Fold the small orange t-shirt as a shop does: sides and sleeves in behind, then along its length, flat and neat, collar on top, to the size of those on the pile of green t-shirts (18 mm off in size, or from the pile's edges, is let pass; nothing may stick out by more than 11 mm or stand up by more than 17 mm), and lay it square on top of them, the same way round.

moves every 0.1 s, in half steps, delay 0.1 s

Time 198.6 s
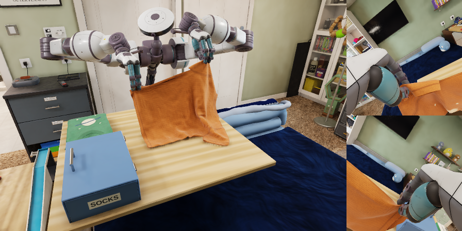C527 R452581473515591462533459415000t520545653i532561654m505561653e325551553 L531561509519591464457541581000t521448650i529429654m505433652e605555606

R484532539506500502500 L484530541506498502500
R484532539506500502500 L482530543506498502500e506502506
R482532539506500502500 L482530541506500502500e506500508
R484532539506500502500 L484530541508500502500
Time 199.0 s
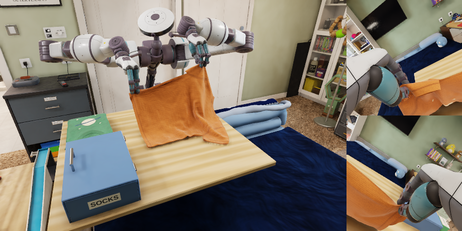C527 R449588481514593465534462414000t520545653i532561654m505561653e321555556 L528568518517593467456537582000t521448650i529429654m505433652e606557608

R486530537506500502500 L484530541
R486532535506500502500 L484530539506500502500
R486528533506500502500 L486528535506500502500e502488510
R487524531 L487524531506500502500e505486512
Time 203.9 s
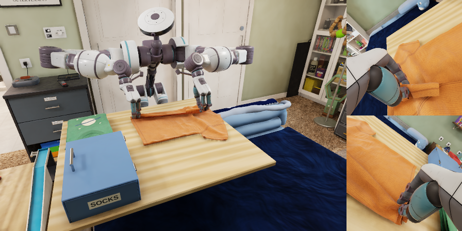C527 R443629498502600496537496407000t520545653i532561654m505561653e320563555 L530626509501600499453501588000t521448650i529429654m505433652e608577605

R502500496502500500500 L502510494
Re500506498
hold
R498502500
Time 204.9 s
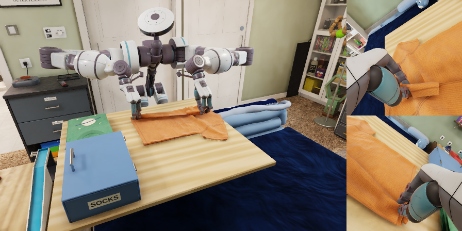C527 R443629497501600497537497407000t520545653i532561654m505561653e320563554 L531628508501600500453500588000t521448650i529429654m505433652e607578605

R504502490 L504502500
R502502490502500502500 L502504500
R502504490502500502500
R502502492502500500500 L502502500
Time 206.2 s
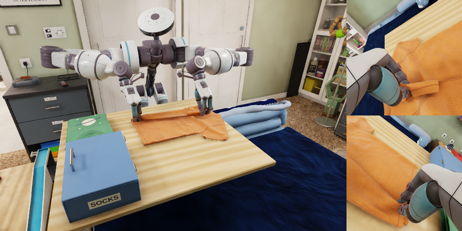C527 R444630494500600499537500407000t520546652i530565655m506565653e323562551 L531629507500600500453500588001t522450651i530428654m506428653e608579605

R502500494t500482501i499519499m500516501 L502500494t500519501m500487500
R502498494t500493501m500510501 L502500494t500507500
R502498494i500503500 L502498494i500499500
R502498492m500503500 L502498494
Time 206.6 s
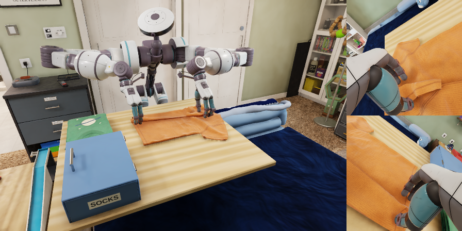C527 R445630492500600500537500407048t521522653i529592654m506590654e324561551 L532629506500600500453500588050t522477653i530407655m506407654e608579605

R502500492 L502500492
R502500494 L502500494
R502500494502502500500 L502500494
R502500494 L504498494
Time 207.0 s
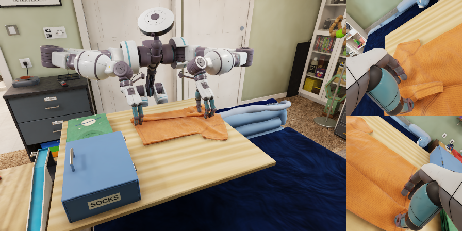C527 R445630491500600500537500407051t521522654i529593655m506593654e325561550 L533629505500600500453500588051t521478653i530407655m506406654e607579605

R502500494500500500500 L504500494
R502500494 L502500494
R502500494 L502500494
R502500494 L502500494
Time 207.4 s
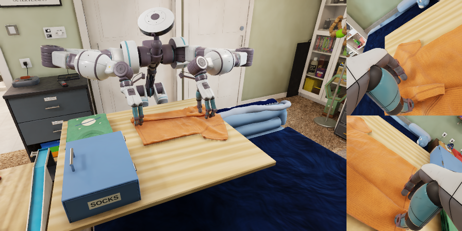C527 R446630490500600500537500407051t521522654i529593655m506593654e325560549 L533629504500600500453500588051t521478653i530407655m506406654e607580604

R502500494 L502500494
R502498494 L502500494
hold
R500500498 L500500498
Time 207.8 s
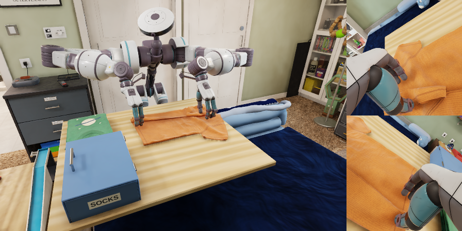C527 R446630488500600500537500407051t521522654i529593655m506593654e326560549 L534629502500600500453500588051t521478653i530407655m506406654e607580604

Le502492502
hold
hold
hold
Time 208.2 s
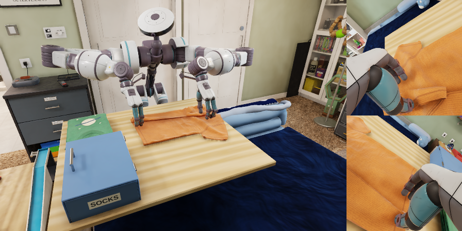C527 R446630488500600500537500407051t521522654i529593655m506593654e326560548 L534629502500600500453500588051t521478653i530407655m506406654e607579604

Rt500498500i500503500m500503500 L502500496500502500500t500503500i500497500m500497500
R500498500t500494500i500506500m500507500 L504500492t500506500i500493500m500494500
R502496498t500491500i500509500m500510500 L507498486t500509500i500490500m500491500
R502494496t500489500i500510500m500511500 L509498482t500511500i500489500m500489500
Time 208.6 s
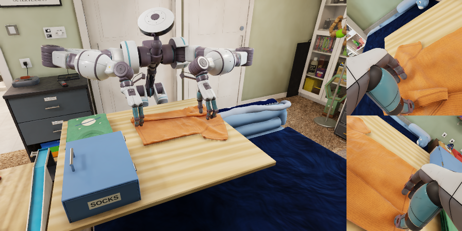C527 R446629488500600500537500407059t521519654i529598655m506598654e326560549 L534629501500600500454500589059t521482653i530402655m506402654e607579604

R502492496t500489500i500511500m500511500 L511496480500502500500t500512500i500489500m500489500
R502490496500500498500t500489500i500511500m500510500 L511494480t500512500i500489500m500489501
R504488496t500489500i500511500m500510500 L509488484498502500500t500511500i500489500m500489501
R504488494t500489500i500511500m500511500 L508482492498504500500t500511500i500490500m500489500
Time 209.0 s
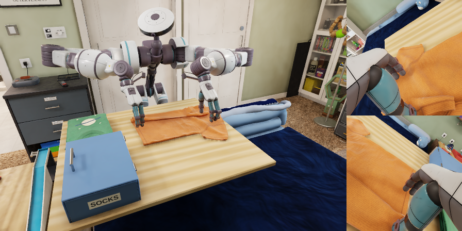C527 R447627487500600500537500407086t521505654i530612655m505611655e327559548 L537628497500600500455500589088t521496654i530388655m506388655e606579603

R504486494t500489500i500510500m500511500 L510474496t500511500i500491500m500489500
R504486496t500489499i500509500m500511500 L512470499500504500500t500511499i500490499m500489499
R504488498t500491498m500510500 L512472501t500508498i500491498m500491499e504480508
R504490498i500506499 L510478504500504498500
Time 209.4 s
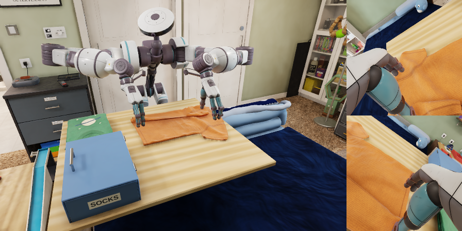C527 R448625486500600500537500407115t521490653i530626655m505626655e327558548 L539622496500600500458500591116t521511653i530374654m506374655e607577604

R506492496 L509482512
R506494498 L507488520500502500500i500499500
R504494498 L507492526500502502500
R504494498 L505494532500504500500
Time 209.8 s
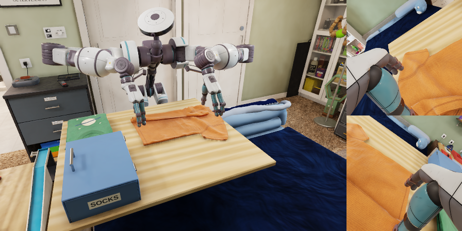C527 R449623486500600500537500407119t521487652i530628654m505630655e328557547 L540619499500600500459501591119t521513652i530370653m506370654e609575607

R504496498 L502494534
R504498500 L500496534500502500500
R504500500 L499498532502502500500
R504502498 L499502530502502500500
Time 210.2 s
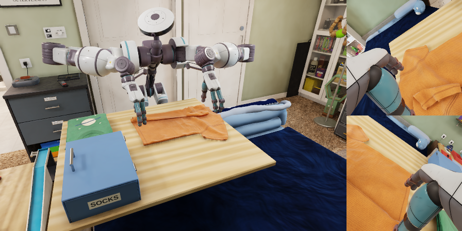C527 R450622486500600500537500407119t521487652i530628654m505630655e329556547 L541618506500600499461501592119t521513652i530370653m506370654e612575612

R504502498 L497504528
R504502498e504506496 L495508528e509498518
R504502500 L495510528500502500500e507496516
R504504500 L495510526
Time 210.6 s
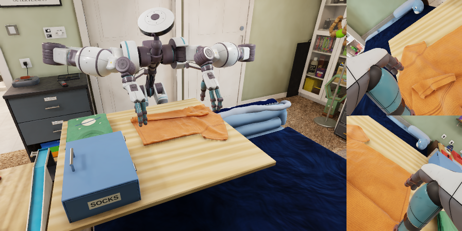C527 R450623485500600500537500407119t521487652i530628654m505630655e330556546 L540619512500600499462501592119t521513652i530370653m506370654e614575616

R504504500 L495510522
L495510518
L495508512
R500502500 L496506508
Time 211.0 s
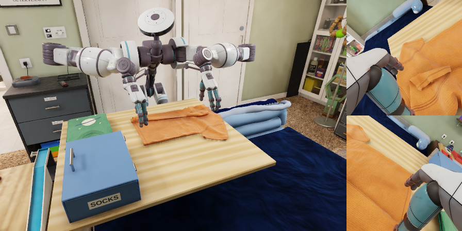C527 R451624485500600500537500407119t521487652i530628654m505630655e330557546 L539621517501600499463501593119t521513652i530370653m506370654e615576619

hold
hold
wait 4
R502504500 L496502498
R502506500 L492506494500502500500
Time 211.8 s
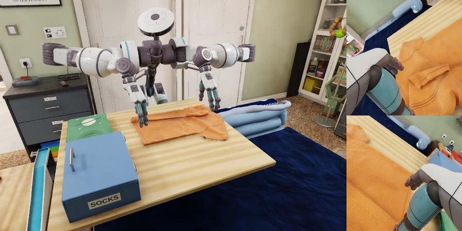C527 R451624485500600500537500407119t521487652i530628654m505630655e330557546 L539621517500600500463501593119t521513652i530370653m506370654e615576619

R504510500 L488512489
R504512500 L486516489502500502500
R504514500500500502500 L486518491
R502516500 L490520494
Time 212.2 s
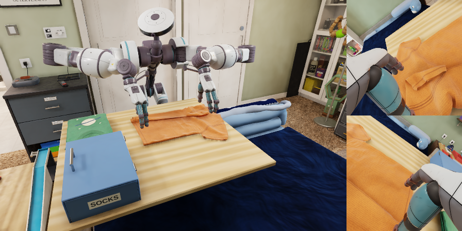C527 R452626485500600500537500407119t521487652i530628654m505630655e331557545 L536624516500600500463500593119t521513652i530370653m506370654e614577617

R502516502 L494522496
R502514502 L498522498
R502512500 L498518500e500502500
R500510500 L500514500
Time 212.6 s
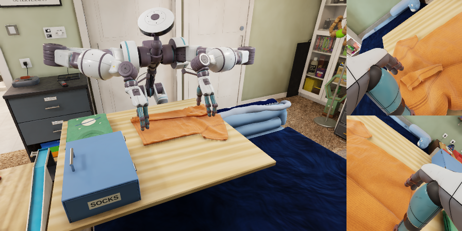C527 R452629486500600500537500407119t521487652i530628654m505630655e332558544 L535628515500600501463499593119t521513652i530370653m506370654e613580615

L500508500
hold
R500500500
hold
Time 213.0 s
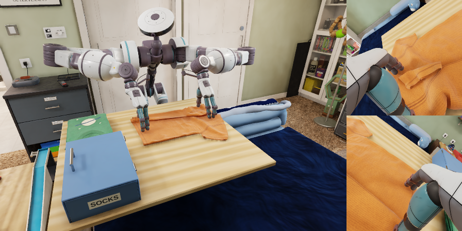C527 R452630486500600500537500407119t521487652i530628654m505630655e332558544 L535630515500600500463500593119t521513652i530370653m506370654e613580615

hold
R500502500
L500502500
R500504500
L500504500
R500504500
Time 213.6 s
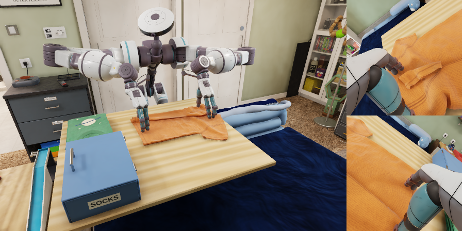C527 R452631486500600500537500407119t521487652i530628654m505630655e332558544 L535630515500600500463500593119t521513652i530370653m506370654e613580615

R500504500 L500504500
R500504500
R500504500 L500504500
hold
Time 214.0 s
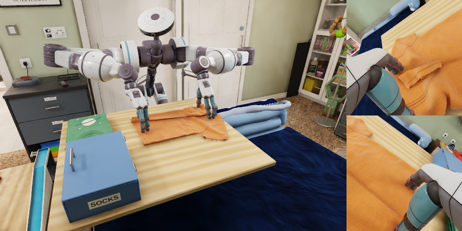C527 R452631486500600500537500407119t521487652i530628654m505630655e332558544 L535631515500600500463500593119t521513652i530370653m506370654e613580615

R500504500 L500504500
hold
hold
hold
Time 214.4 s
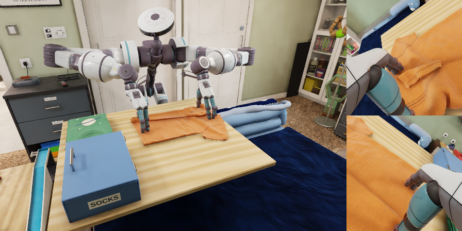C527 R452632486500600500537500407119t521487652i530628654m505630655e332558544 L535632515500600500463500593119t521513652i530370653m506370654e613581615

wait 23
R500502500 L500502500
hold
R500504500 L500504500
R500504500t501499500 L500504500
R500506500 L500504500m500500501
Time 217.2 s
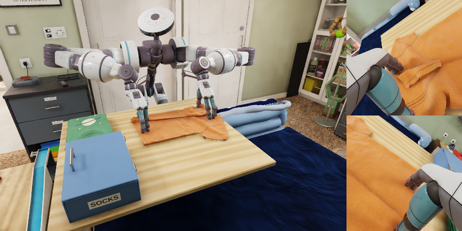C527 R452632486500600500537500407119t521487652i530628654m505630655e332558544 L535632515500600500463500593119t521514652i530370653m506370654e613581615

L500504500t501500500
R500506500 Lm500500501
Rm501500500
R500504500 L502506500
hold
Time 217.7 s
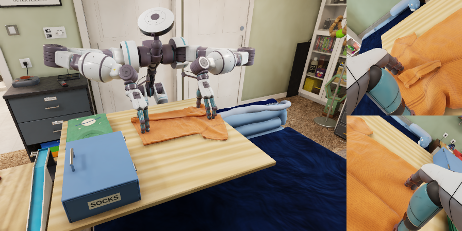C527 R452633486500600500537500407119t521486652i530628654m506631654e332559544 L535632515500600500463500593119t522514652i530370653m506370655e613581615

R498504498 L504504502
L508504502t500500499
R496504498 L510504504
R494504498t500501500 L510504504t500500499
L510506504t500498500
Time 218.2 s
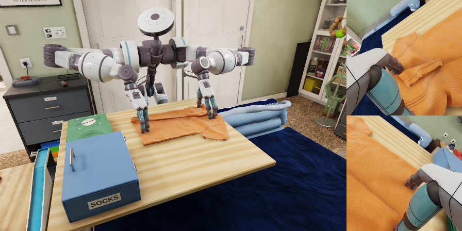C527 R452633486500600500537500407119t522486652i530628654m506631654e332559544 L536632516500600500463500593119t522513651i530370653m506369655e614581616

R494506498t499501500 L510504504t500496501
R494504496m499499500 L510504504t500496501
Rt498501500 L510504504t500497501
R496504498 L510504504
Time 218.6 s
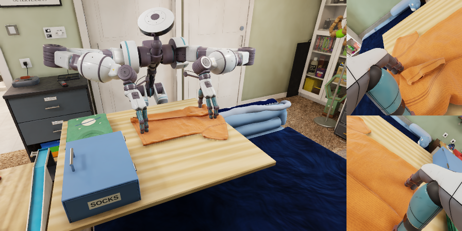C527 R451633485500600500537500407119t523486652i530628654m506631654e331559544 L538632517500600499463500593119t522510651i530370653m506369655e615581618

R494504498 L510504504
Rt498501500 L510504504m499502500
R494504496t498501500 L508504504
L506504504
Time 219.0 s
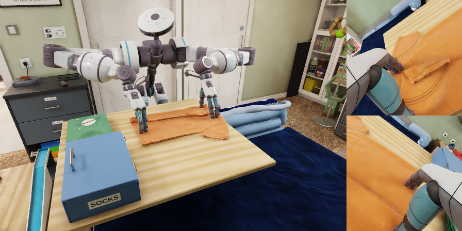C527 R450633485500600500537500407119t522486651i530628654m506630654e331559545 L540632518500600500463500593119t522509652i530370653m506369655e616582620

Rt498502500 L506504502
Rt499503500
Rt499503500
Rt500505501 Lm499501500
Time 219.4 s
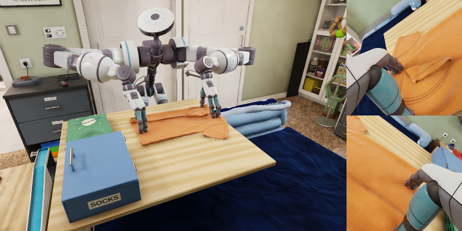C527 R450633485500600500537500407119t521487651i530628654m506630654e330559545 L540632518500600500463500593119t523509652i530370653m506370654e616582621

hold
Rt500504501
Rt500503501 Lt499499500
Lm498501501
Rm499500501
Rt500502500
Rt500501500 Lt499500500
R498506498t501501500
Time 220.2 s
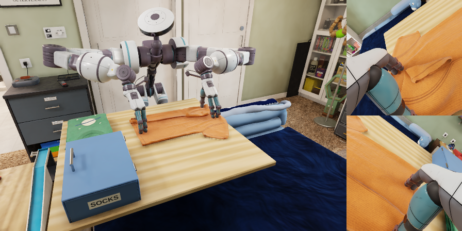C527 R450633485500600500537500407118t521491652i530628654m506630655e330559545 L540632518500600500463500593118t522508652i530370653m505370655e616582621

hold
Lm500501500
Rm499499499
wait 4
Rm500500501 Lm500501501
hold
Rt500502501 Lt499499500
hold
Rm500499500
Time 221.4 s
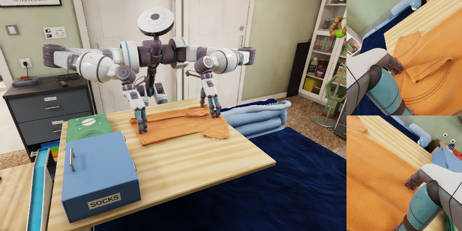C527 R449633485500600500537500407118t522491652i530628654m506630655e330559545 L541632518500600500463500593118t522508652i530370653m506370655e616582621

Rt500501500 Lt499500500
Lm499501500
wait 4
L500500498500500500500t499490503i500506501m500502500
L500498498t499489502i500509501m500505500
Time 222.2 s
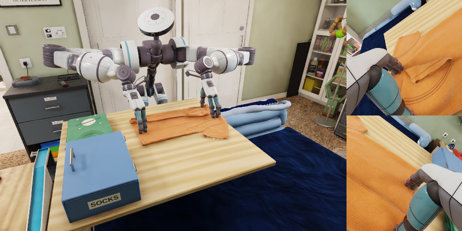C527 R449633485500600500537500407118t522491652i530628654m506630654e330559545 L541632518500600500463500593118t522508652i530370653m506370654e616582621

L500490498t500487501i500511501m500508500
L500484498498500498500t500490500i500510500m500510500
L498480498t500492499i500510500m500511500
L498480498496500498500t500492499i500510500m500511500
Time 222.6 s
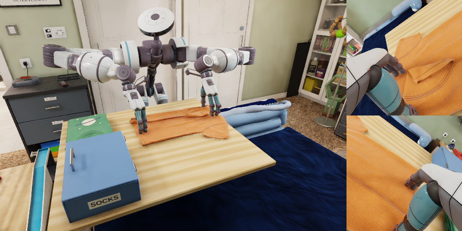C527 R450633485500600500537500407118t522491652i530628654m506630654e330559545 L541629518501600499463502593091t522494654i530385655m506380654e616581621

L496482498494500498500t500490500i500510500m500511500
L492484500492500498500t500489500i500511500m500511500
L486486497490500496500t500490500i500511500m500511500
L480488495490500496500t500492500i500511500m500511500
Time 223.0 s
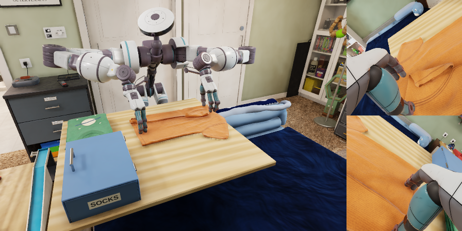C527 R450633485500600500537500407118t522491652i530628654m506630654e330559545 L539625518502600494463507593066t522482653i530398655m506394654e616580621

L476490495492500496500t500499500i500505500m500511500
L474490493492500496500t500499500i500505500m500506500e493492482
Rm500500501 L472492493490500498500t500498500i500504500m500505500e489492479
L470494493490500498500m500504500
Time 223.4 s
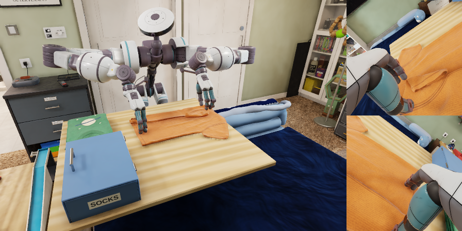C527 R449633485500600500537500407118t522491652i530628654m506630654e330559545 L535623516506599487464514592051t522478653i530407655m506406654e615579618

L470496493490500496500t500497500i500503500m500502500
L472498493490500496500t501486498i500509499m500505499
L474500493490500496500t499500500i500501500m500501500
L476500493490500496500t500502500i500498500
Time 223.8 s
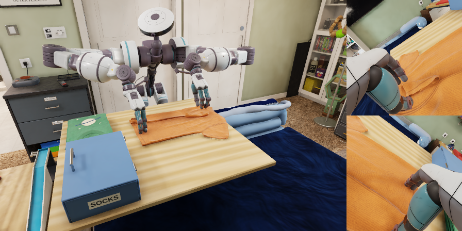C527 R449633485500600500537500407117t522491652i530628654m506630655e330559545 L529622514508598480464522591037t522469653i530414654m506410654e612579613

Rm500500499 L478504491490500496500
L478508489490500496500m500499500e489502479
L478512489490500496500t500501500i500499500
L480512489488500495500
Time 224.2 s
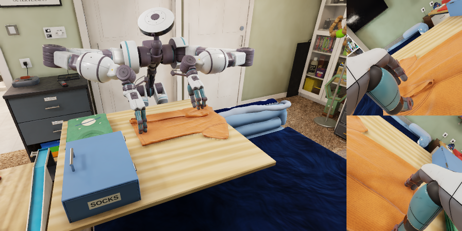C527 R449633485500600500537500407118t522491652i530628654m506630654e330559545 L524623512511596473465530589044t522474653i530410654m506409654e610580608

L484514489488500497500
L490516492492500498500
L494518490496500498500
Rm500500501 L499518488
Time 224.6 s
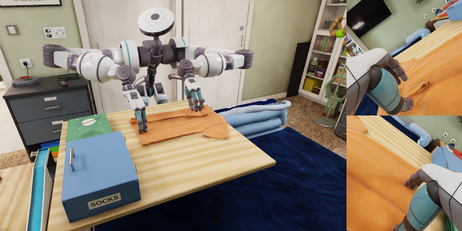C527 R449633485500600500537500407118t522491652i530628654m506630654e330559545 L521625510514593466466536587045t521475653i530409654m506409654e608583605

L500514490
L500510494
L502504494
L504502490
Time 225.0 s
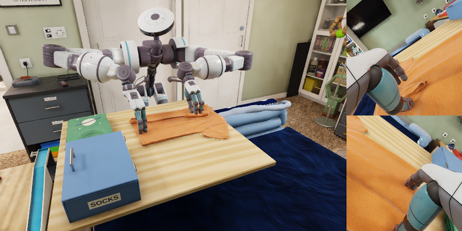C527 R449633485500600500537500407118t522491652i530628654m506630655e330559545 L521628509514593466466537587045t521475653i530409654m506409654e607585604

L507502486e500494500
L507502482
Rt501500500 L509500480
L513502481
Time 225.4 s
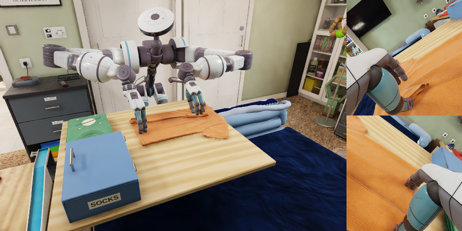C527 R449633485500600500537500407118t522491652i530628654m506630655e330559545 L522628506514593466466537587045t521475653i530409654m506409654e607584604

Rm500499500 L513502481
L513502481
L513500481
Rt500501500 L515500481e504496504
